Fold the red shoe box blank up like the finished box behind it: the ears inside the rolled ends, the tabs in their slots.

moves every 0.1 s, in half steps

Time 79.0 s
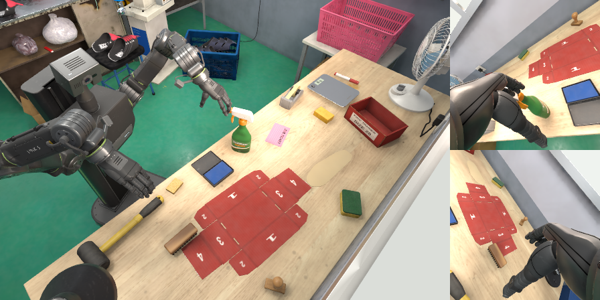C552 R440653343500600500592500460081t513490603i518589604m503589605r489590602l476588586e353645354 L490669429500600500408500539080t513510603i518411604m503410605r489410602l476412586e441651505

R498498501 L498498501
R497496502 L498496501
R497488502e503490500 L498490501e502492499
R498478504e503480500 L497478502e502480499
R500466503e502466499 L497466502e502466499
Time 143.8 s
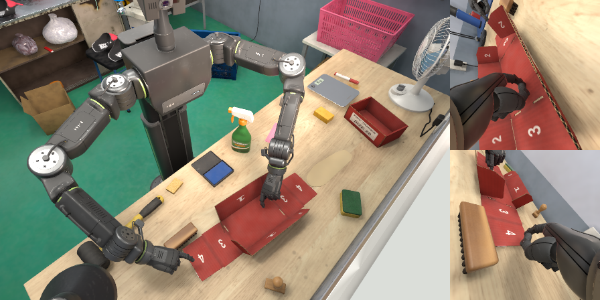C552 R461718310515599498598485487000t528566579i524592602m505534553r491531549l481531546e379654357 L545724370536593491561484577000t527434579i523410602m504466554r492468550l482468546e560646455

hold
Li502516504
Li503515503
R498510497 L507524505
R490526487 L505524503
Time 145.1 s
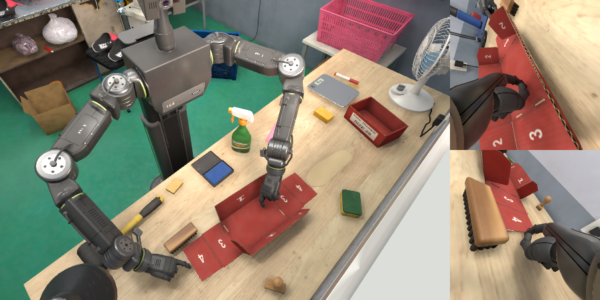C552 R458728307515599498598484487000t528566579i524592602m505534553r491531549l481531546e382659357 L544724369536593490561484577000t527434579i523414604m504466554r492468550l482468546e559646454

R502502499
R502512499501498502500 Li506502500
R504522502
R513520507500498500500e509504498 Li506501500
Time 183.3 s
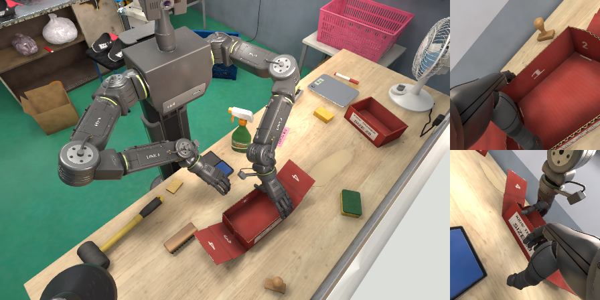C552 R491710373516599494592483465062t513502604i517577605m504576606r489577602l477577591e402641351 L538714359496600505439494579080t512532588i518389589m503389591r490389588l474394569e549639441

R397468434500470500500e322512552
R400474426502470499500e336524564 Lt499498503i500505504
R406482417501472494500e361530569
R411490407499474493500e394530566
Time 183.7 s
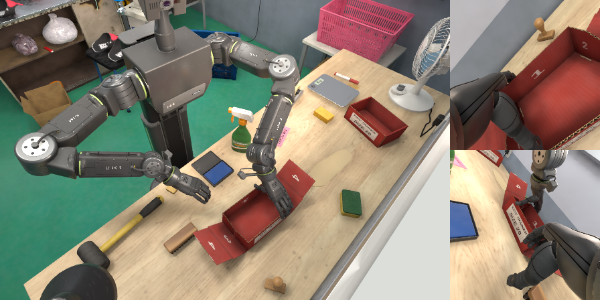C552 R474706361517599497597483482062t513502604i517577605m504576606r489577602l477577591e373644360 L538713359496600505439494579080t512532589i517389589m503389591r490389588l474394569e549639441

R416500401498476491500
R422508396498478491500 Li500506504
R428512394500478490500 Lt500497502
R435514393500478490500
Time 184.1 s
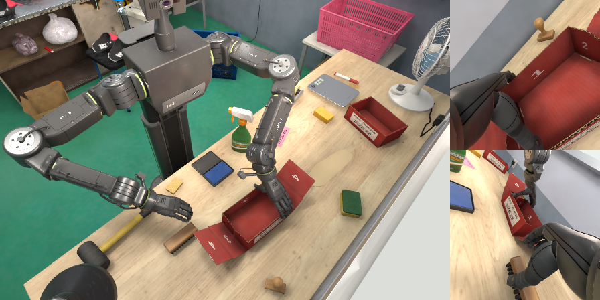C552 R460707344522598500598479495062t513502604i517577605m504576606r489577602l477577591e362648368 L538713359496600505439494579080t512532589i517389589m503389591r490389588l474394569e549639441

R455514392498476488500
R485512392498474488500 Li501506504
R522510399498472488500
R553508409498474488500 Lt500497503
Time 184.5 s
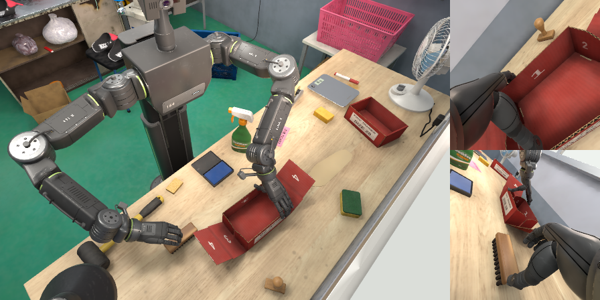C552 R455710325527596504596472510062t513502604i517577605m504576606r489577602l477577591e368649363 L538714359496600505439494579080t512532588i517390590m503389591r490389588l474394569e549639441

R572508420500474490500e613534443
R581508428500476490500e623546449
R570508447499482493500e607548461 Lt500497504
R545506470499490496500
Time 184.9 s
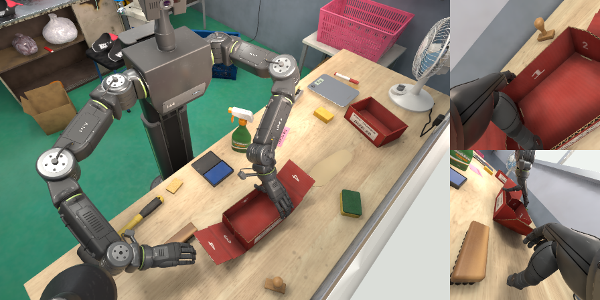C552 R468711312532594509591466523062t513502604i517577605m504576606r489577602l477577591e388655354 L538714359496600505439494579080t513532588i518390590m503389591r490389588l474394569e549639441

Lt500496504
R506500501
hold
hold
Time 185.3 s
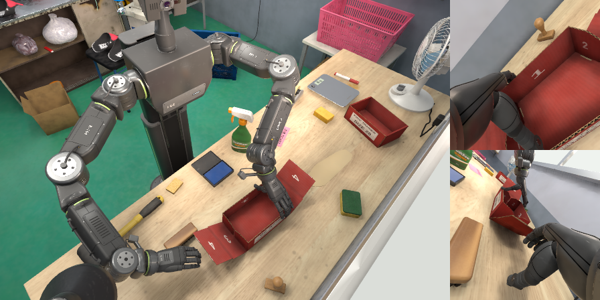C552 R470711310533594509591466525062t513502604i517577605m504576606r489577602l477577591e391657353 L538713359496600505439494579080t513532588i518390590m503389591r490389588l474394569e549639442

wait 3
R502498503
hold
hold
R525484519502490496500 Lt499495504
R549472535504482492500e528516496
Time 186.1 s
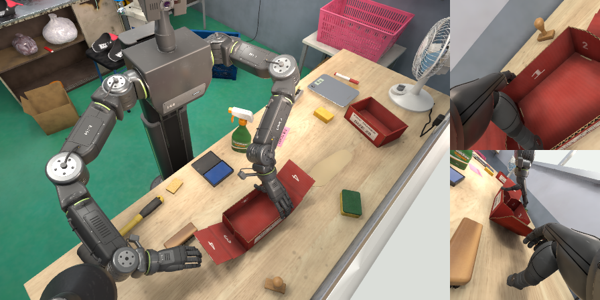C552 R470711310533594509591466525062t513502604i517577605m504576606r489577602l477577591e392657353 L538714359496600505439494579080t513532588i518390590m503389591r490389588l474394569e549639442

R567462546505476491500e537526496 Li500505504
R573460550505474491500e545526495 Lt500495505
R574460551504474489500e549528494
R575462553506474488500e556522494
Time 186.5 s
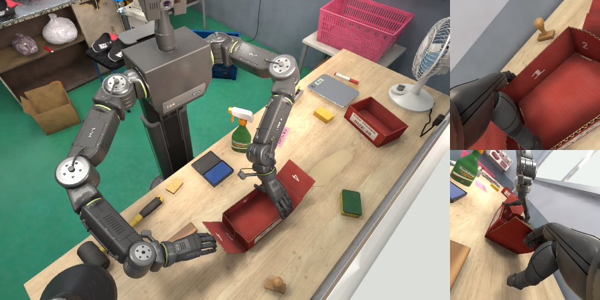C552 R483704319536592517583460538062t513502604i517577605m504576606r489577602l477577591e398660352 L538714359496600505439494579080t513532588i518389590m503389591r490389588l474394569e549639441

R575470553506474488500
R577478552507474489500 Li500506504
R575490553505476491500
R572500552505480491500
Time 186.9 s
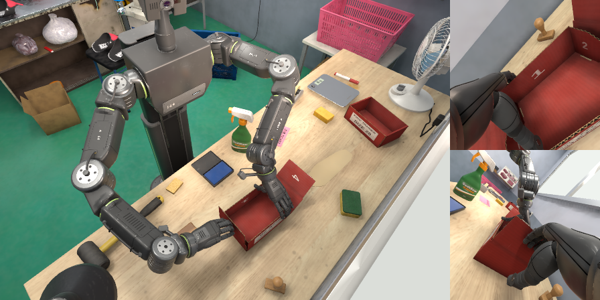C552 R496700328539588526574453548062t513502604i517577605m504576606r489577602l477577591e409663351 L538714359496600505439494579080t513532588i518390590m503389591r490389588l474394569e549639441

R567512552504486492500
R561522548505492493500 Lt500494505
R552534543
R543544538500498500500
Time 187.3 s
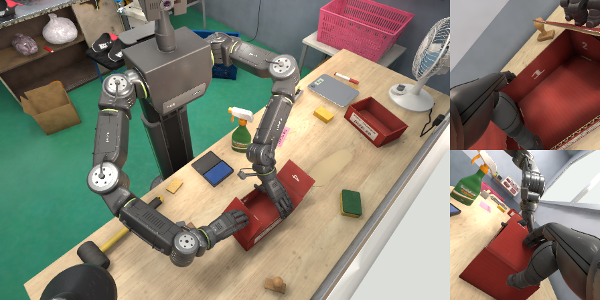C552 R507703336540586531569449552061t513502604i517576606m504576606r489577602l477577591e417667352 L538714359496600505439494579080t513532588i517390590m503389591r490389588l474394569e549639441

R532552528493500508500
R523554523487500516500
R517548515481500525500m499501499 Li501506503
R510540510475500533500
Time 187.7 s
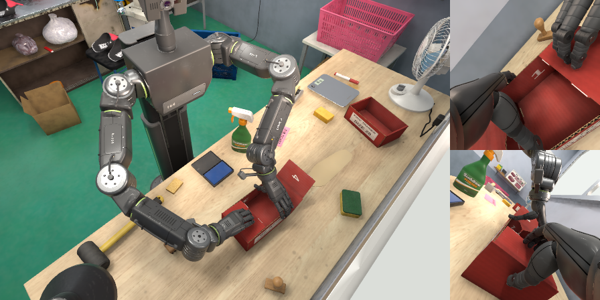C552 R511711340535589528571455554062t513502604i517577605m504577606r489577602l477577591e421669353 L538714359496600505439494579080t513532588i518390590m503389591r490389588l474394569e549639441

R504536505472500535500
R498532501471500534500t500507500i500498500m500498500r500497500l500497501 Li500506504
R491524495474502518500t500510500i500496500r500495500l500496501
R483514488476502501500t500509500i500496500m501497500r500495500 Lt500493506
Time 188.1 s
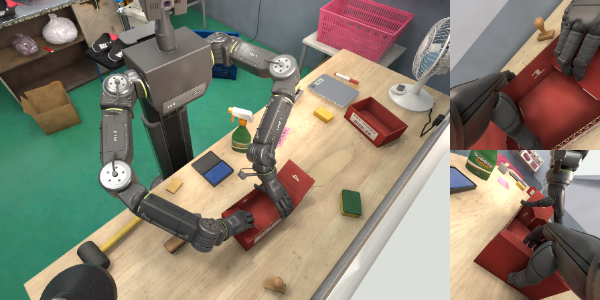C552 R511718339517598511578480560056t513507604i517576605m503576605r489574602l477574592e423665353 L538714359496600505439493579080t513532588i518390589m503389591r490389588l474394569e549639441

R476510483477502487500t500507500i500495500m500496500r500495500l500497500 Li500506505
R475506484478502482500t500505500i500494500m500495500r500495500l499498499
R480506488480502478500t500505500i500494500m500495500r500495500l499499499 Li500507505
R488506494480504478500t500504500i500494500m500496500r500495500l499498498 Lt499493506
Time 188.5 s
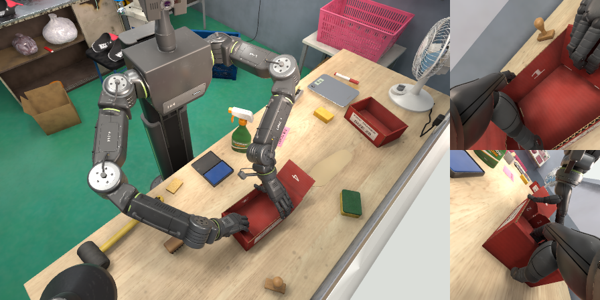C552 R507720336525597498577481561044t513514604i517572605m503571605r489569602l477568593e415666352 L538714359496600505439493579080t513532588i518389589m503389591r490389588l474394569e549639442

R493508501481504477500t500504500i500494500m500496500r500495500l500498499
R494506502483504478500t500505499i500494500m500496500r500495500l500497500
R496506501489502486500t500507499i500493500m500495500r500499500l500497500
R498502501494500492500t500508499i500493500m500495500r500498500l500496500 Li499507505
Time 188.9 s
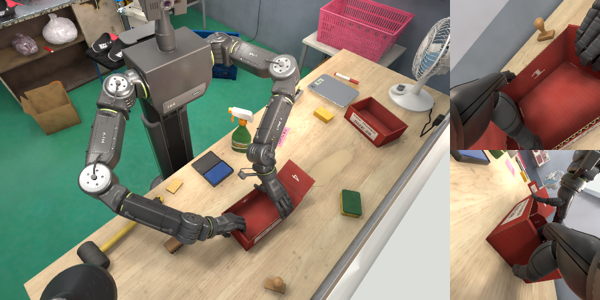C552 R507721336536593489576478561035t513519604i517567605m503567605r489565602l477566592e408669353 L538713359496600505439494579080t513532588i518390589m503389591r490389588l474394569e549639441

Rt500508499i500492499m500495500l500496500
Rt501508498i500492498m500495499r500498500l500496500
Rt501508498i500491499m500494500r500498500l500496500
Rt501508498i500492499m500495500r500498500l500496500 Lt499492506
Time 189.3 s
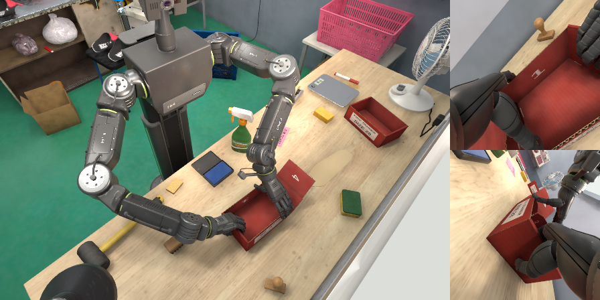C552 R507721336538592487575478562017t514530602i518559605m503560604r489563602l477560592e408669353 L538713359496600505439494579080t513532588i518389589m503389591r490389588l474394569e549639441

Rt500507498i500492499m500495500r500497499l500496500 Li500508505
Rt500508497i500493498m500495499l500496500
Rt501510497i500493498m500495499r500498500l500497500
Rt501511496i500494498m500496499l500497500 Li500508505
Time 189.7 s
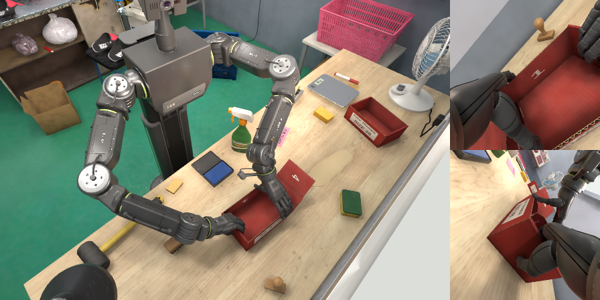C552 R506721336538592487575478562008t514533601i518553604m503554604r489560601l477556592e407669353 L538713359496600505439494579080t512532588i517390589m503389591r490389588l474394569e549639441

Rt501512496i499495499m500497499r500498500
Rt501513495i499495499m500497499r500497500
Rt501514494i500495499m500497499l501498500
Rt502515494i500494499m500496500r500498500 Lt501492507i501507506
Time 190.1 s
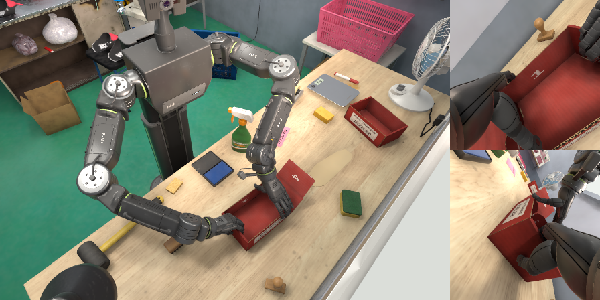C552 R506721335538592487575478562003t514535602i517550603m503551603r489557602l477555592e407669353 L538713359496600505439494579080t512532588i517390589m503389591r490389588l474394569e549639441

R504502505t502516492m500496499r500497499l501497499 L501506504
R504508505t502517492i500493498m500496499l500497499 L500494503
R504516505499502498500t502515493i500494498 L500490503
R501520504t501513494i500495498r500499500l500498500 Li501508505
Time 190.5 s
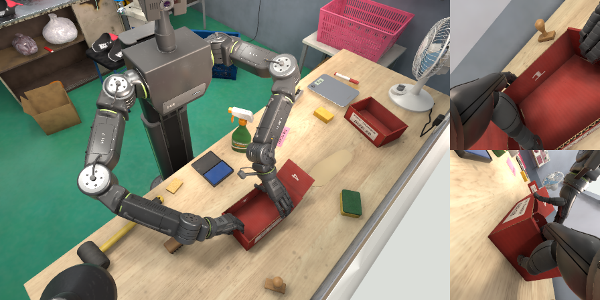C552 R506722335538591487575477562001t513536601i518549604m503551604r489555601l476555592e407670353 L538712359497600505439494579080t512530590i517391592m503389591r490389588l474394569e550638442

R501524504497502500500t502512495i499496499 L500496503
R501530504497500500500t502510496e507510502 Lt501494504i501506503
R502532503497500500500t503509497 Li501504502
R502532503t504509497 Lt500496503i501503501
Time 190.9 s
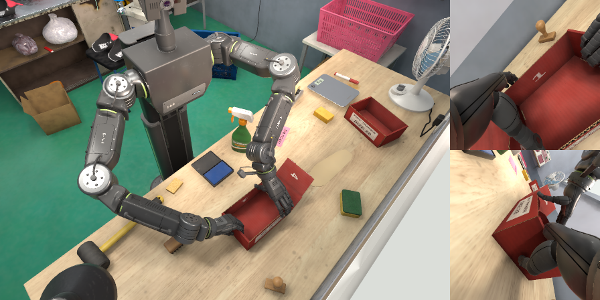C552 R506723336539591485575478562002t512536601i517550604m503551604r489554601l476556592e407670353 L538712359497600504439495579080t513529591i517393592m503389591r490389588l474394569e550638442

R500532503499502498500t503509497i500494498m501497499l501498500 Lt500497502
Li501502501
Lt500498501i501502501
Lt500499501i501501501
Li501501500
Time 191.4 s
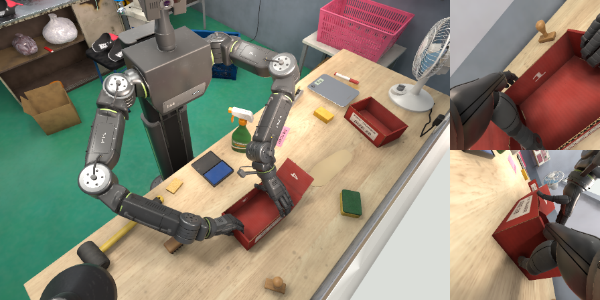C552 R506724336540591485576477561002t511535602i517549604m504551604r489554601l476556592e407671353 L538712359497600504439495579080t513529591i518392591m503389591r490389588l474394569e550638442

Lt499499500
Lt499499500i500501500
R501528502 Lt499500500i500500501
R501532502 Lt500500501i500499500
R501536502 Lt500501500
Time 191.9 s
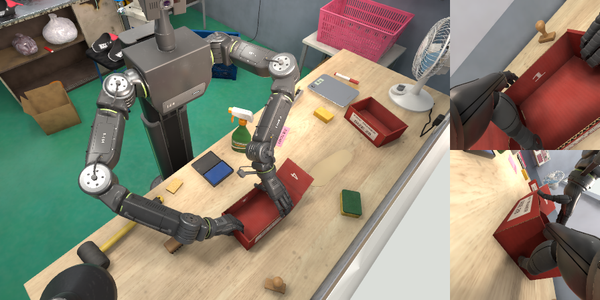C552 R506724336540591485576477561002t511535602i517549604m504551604r489554601l476556592e407671353 L538712359497600504439495579080t513530590i518391590m503389591r490389588l474394569e550638442

hold
Li499500500
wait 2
R501530502497498500500t502505498i500497499m500498499l500499500 L500506500500498500500t500500499
R501524502497496500500t501500500i500499500m500499500l500499500 L500510503500494500500
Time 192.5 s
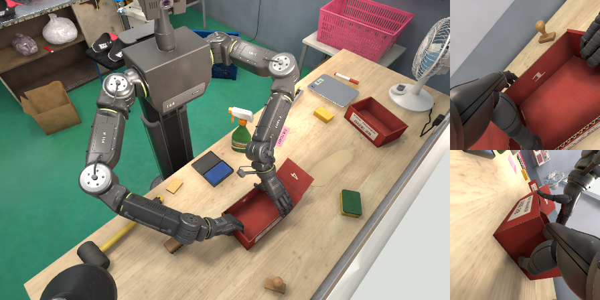C552 R506724336539591485575477562002t511535602i517549604m504551604r489554601l476556592e408671353 L538712359497600504439496579080t513531589i518390590m503389591r490389588l474394569e549638442

R502518503497496500500t500499500i500501500m500501500r500501500l500501500 L498514504500492500500t500500499i500499500
R502512503497496500500t500499500i500502500m500502500r500502500l500502500 L497514505500492500500
Rt500498500i500503500m500503500r500503500l500503500 L497512505500494500500i500501501
R503510500t500498500i500503500m500504500r500504500l500503500 Lt501500501
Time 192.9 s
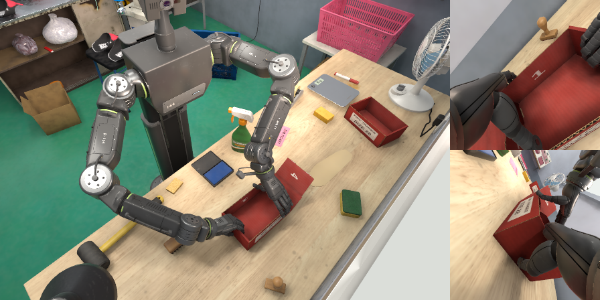C552 R507724336539591486574477563007t511533602i517551604m504553604r489556601l476558592e408671353 L537713360497600504436495576080t512531588i518387588m503389590r490389587l474394569e549639442

R501504502t500496500i500504500l501504500 Lt502500501i500503502
R501496502t500497500i500504500r500501500 Li499504502
R501490502r500498500l500501500 Lt501500501m500501501
R501484502i500501500 Li499505503
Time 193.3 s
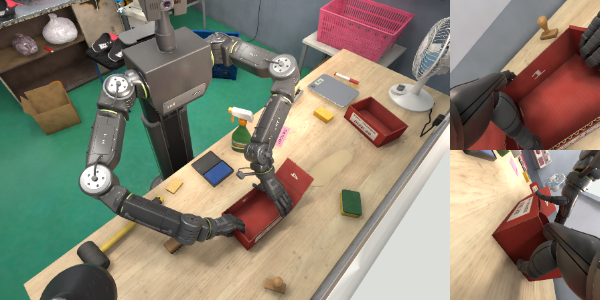C552 R507723336539591486574478563014t511529602i517556604m504556604r489558601l476562592e408671353 L537713360497600504435495576080t512532588i518388588m503389590r490388587l474394569e549638442

R501486502t501496502i500500501m500501501r500499501l500499500 Lt501499501
R500490503t501494502i500501501m500502501r500501501 Lt500499501
Rt501494502 Li499505503r499501501
Rt501495501i500501500l501499500 Lt502499502i499505504m500501501
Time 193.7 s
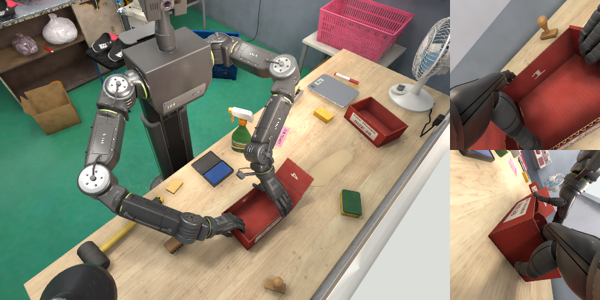C552 R507722336540591485574478564020t512524604i517557605m504557605r489558602l476561592e407670353 L537713360497600504435495576080t512532588i518389588m503389591r490389587l474394569e549638442

Lt502499501
Ri500501500 Lm500502500
R501504502 L500502503t502499501i499506504r500501501
R501512502 L500488503i499506505
R501518504 L500470503
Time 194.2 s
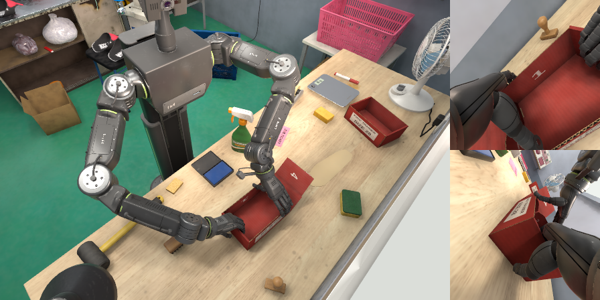C552 R507722336540591485574478564024t512521605i517558605m504558605r489558602l477560592e407670353 L537713360497600504435495576080t513532589i517390590m503390591r489389588l474394569e550638442

R501522504 L500452503500498500500
R498516504 L505436509500502500500t500499500i500501500m500499500r500499499e505462516
R498514504 L511422517498510501500t499500499i501497497
L522418528497520500500i501496497
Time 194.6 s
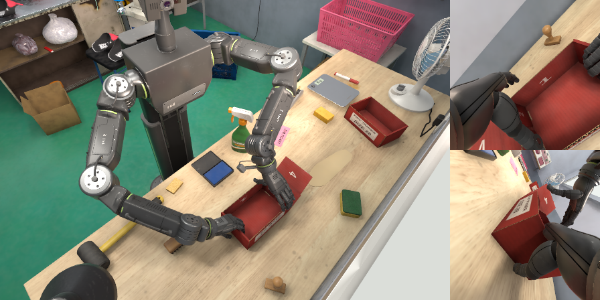C552 R507724336540591486574477563024t512521605i517558605m504558605r489558602l477560592e408671353 L538703361497600504436495577080t514531589i517394592m503390591r489389588l474394569e551632445

L534424542496532498500
L541436555496540498500t499500501i500499500m500501501r500501501l500501501
L546446561496544498500
L550454563493544498500t500497504i500502502m500502502r500505504l501503504e546488599
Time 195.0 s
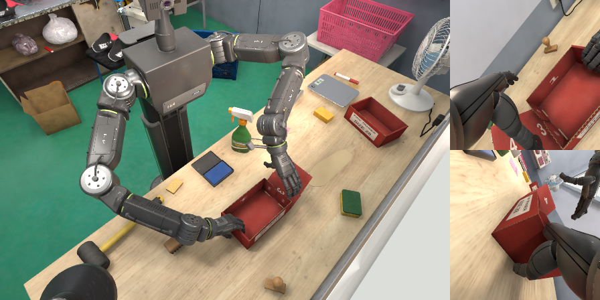C552 R507724336539591486574477563024t512521605i517558605m504558605r489558602l477560592e408671353 L544691369499600502454498589080t513531590i518391591m503390591r489389588l474395570e559627458

L553462563490544497500t500495504i500503502m500501501e541494600
L555470566489544499500t500499501i500503502m500502501r500502502l500500501
L559478568487544500500t500497502i500506504m500505504r500505504l501503504
L562486568484544500500t500493505i500510508m500510508r500510507l502508508
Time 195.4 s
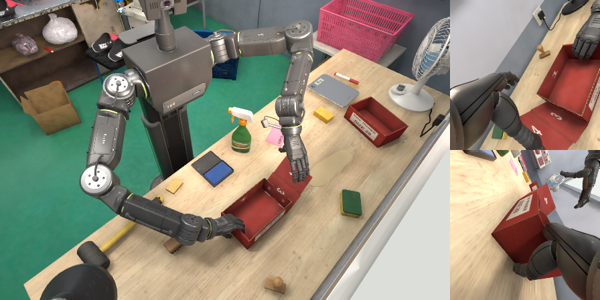C552 R507724336539591486574477563024t512521605i517558605m504558605r489558602l477560592e408671353 L553685380500600495478505598080t513527593i518395593m503393593r489394592l475398573e565627477

L568494569484542500500t500490507i500511508m500511509r500513508l501511510
L568500569482542499500i500512508m500512508r500512508l501511509
L568504566480540501500t500494504i500513507m500513506r500512505l500510507
L564516561480540501500t500495502i500515504m500513503r500512502l501510506
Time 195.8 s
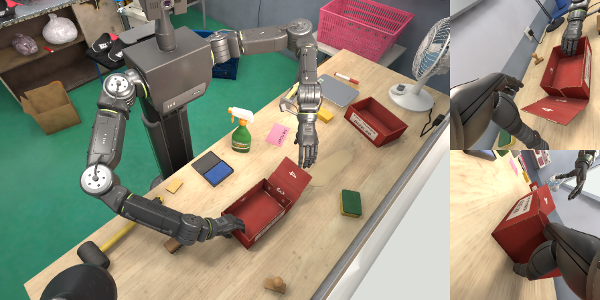C552 R507724336539591487574477563024t512521605i517558605m504558605r489558602l477560592e408671353 L565685391498599485503515599080t513517600i518409603m503407604r489409602l476411585e569635494

L559530555480540501500t500495503i500513502m500512501r500512501l500509505
L548550544480538501500t500493503i500506500m500511500r500506500l500507503
L532572528480536503500t500491503i500504500m500506500r500505500l500503502
L519588511481532502500t500488502m500504500r500504500l500502501
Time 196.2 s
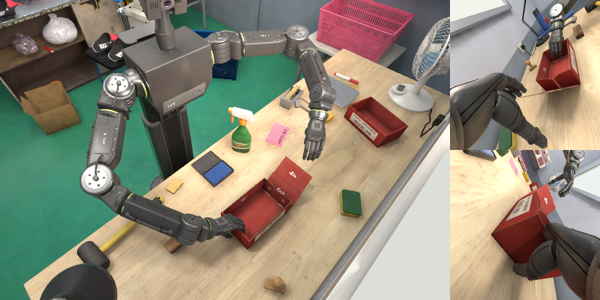C552 R507724336539591487574477563024t512521605i517558605m504558605r489558602l477560592e408671353 L573692399492596475525526593075t512509603i518421605m503421605r489420602l477420590e570647503

L507596499484528502500l500501501e499566480
L502580496487520503500t500494500i500501500e498550481
L499550498t500498500i500501500
Lt500491501i500505500m500503500
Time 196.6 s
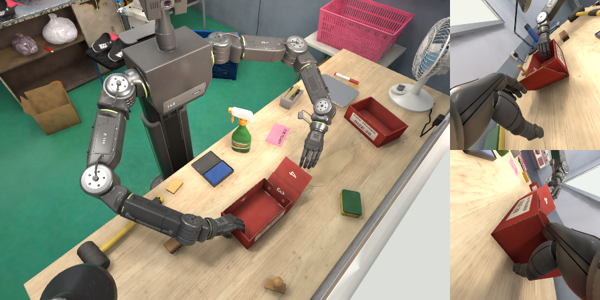C552 R507724336539591487574477563024t512521605i517558605m504558605r489558602l477560592e408671353 L574705398487594469536534587064t513500604i518423605m503423605r489423602l476421590e569656500

Lt500498500i500501500m500501500
Li500499500
hold
hold
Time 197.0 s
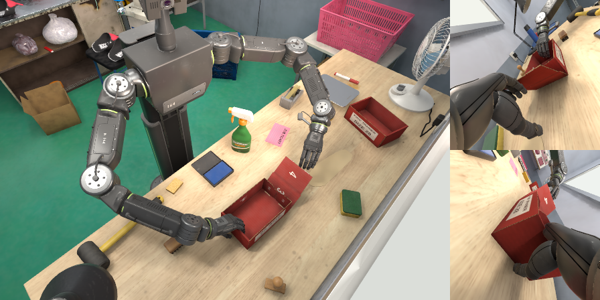C552 R507724336539591487574477563024t512521605i517558605m504558605r489558602l477560592e408671353 L574706399486594468537535586061t512497605i518424605m503424605r489423602l476421590e569656500

hold
L500500497
L499500496
hold
hold
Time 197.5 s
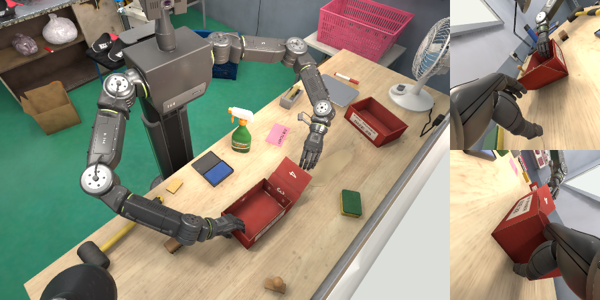C552 R507724336539591487574477563024t512521605i517558605m504558605r489558602l477560592e408671353 L574707398486594468537535586061t512498604i518424605m503424605r489423602l476421590e569656500

hold
L475488479497514502500
L452478459491526505500
L437470443488536507500
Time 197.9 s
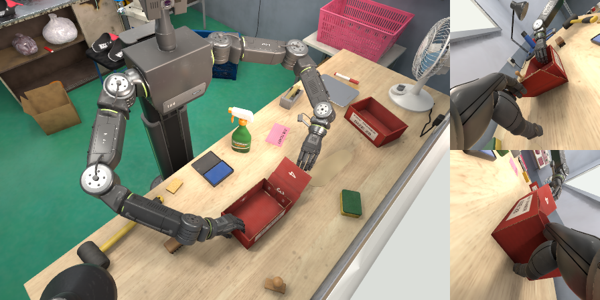C552 R507724336539591487574477563024t512521605i517558605m504558605r489558602l477560592e408671353 L569704394482593467544538582061t512498604i518424605m503424605r489423602l476421590e569657497

L432470437486538508500
L431474435486536508500
L431480432487534510500
L434488433489528509500e481538421
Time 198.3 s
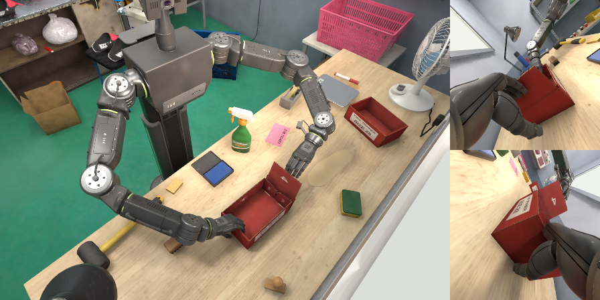C552 R507724336539591486574477563024t512521605i517558605m504558605r489558602l477560592e408671353 L557700383470589465558546568061t512498604i518424605m503424605r489423602l476421590e568661484

L435498434491522507500e477540423
L439510439492514506500
L442522446494510505500
L448534454
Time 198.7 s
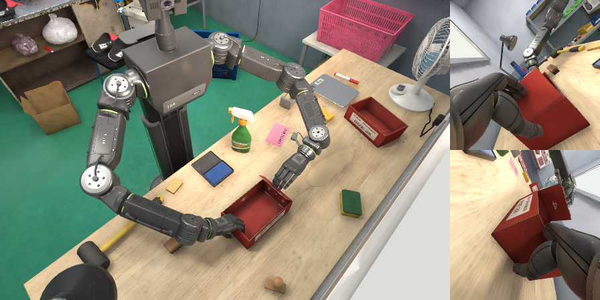C552 R507724336539591487574477563024t512521605i517558605m504558605r489558602l477560592e408671353 L547702372463586465562551560061t512498604i517425605m503424605r489423602l476421590e565667472

L456544461
L466552471505500493500i500498500
L475556479513500487500
L484550487521500478500e491480466
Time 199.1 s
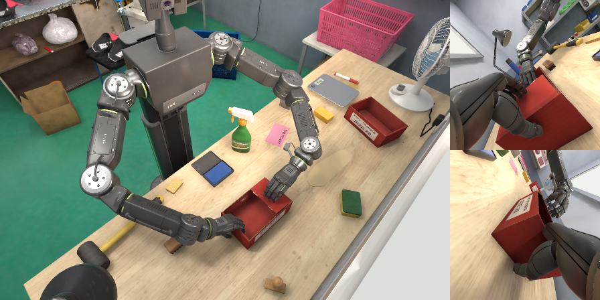C552 R507724336539591486574477563024t512521605i517558605m504558605r489558602l477560592e408671353 L542709368465588467564548561061t512498604i518423605m503424605r489423602l476421590e561671466

L491544492528500470500m500499501
L496536498531500465500
L500532500529498466500i500502500r500503500l500502501
L507522509515498470500i500508500r500508500l500507501
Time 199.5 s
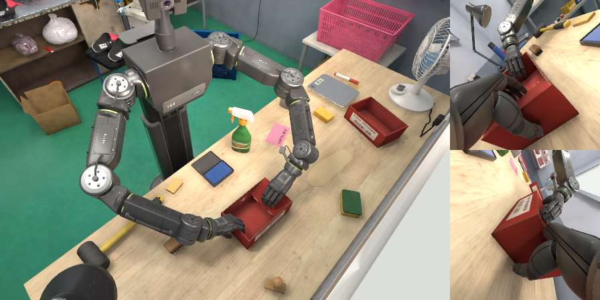C552 R507724336539591487574477563024t512521605i517558605m504558605r489558602l477560592e408671353 L541717367484597484570522567062t512498604i518424605m503423606r489425602l476423591e561665460

L515514516497498477500i500511500r500512500l500511501
L522510521484498480500t500494500i500501500m500501499r500502500l500502500
Rl500500499 L523508523478496482500t500491500i500499500m500502499
L516508518476496483500t500490500i499500500m500504500r500497500l500497500
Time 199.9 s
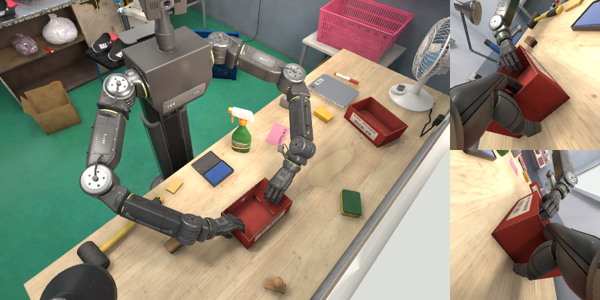C552 R507724336539591486574477563024t512521605i517558605m504558605r489558602l477560592e408671353 L545719370496597476572519567054t512492604i518426605m503425605r489429602l476427592e563663465

L507508512476496483500t500493500i500504500m500504500r500502500l500502500
L501508507475498484500t500494500i500506500m500504500r500504500l500504500e510504528
L499508506476498486500t500495500i500506500m500504500r500505500l500505500
Lt500494500i500507500m500504500r500505500l500504500
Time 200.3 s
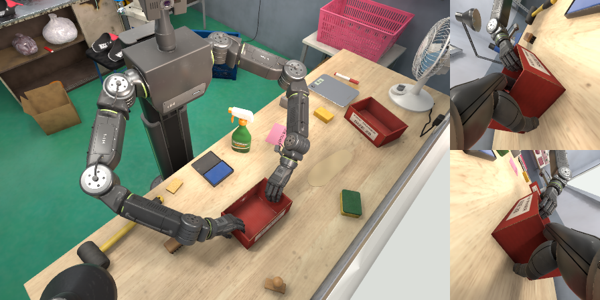C552 R507724336539591486574477563024t512521605i517558605m504558605r489558602l477560591e408671353 L546720371506592462572522565042t513485604i517430605m503430605r489433602l476432592e565664471

Lt501493499i500507500m500505500r500505500l500504500
Lt501492498i500508499m500505499r500505500l500504500
L500500503499500498500t501491498i500509499m500506499r500505500l500505500
Lt500492499i500509499m500506500r500505500l500504500
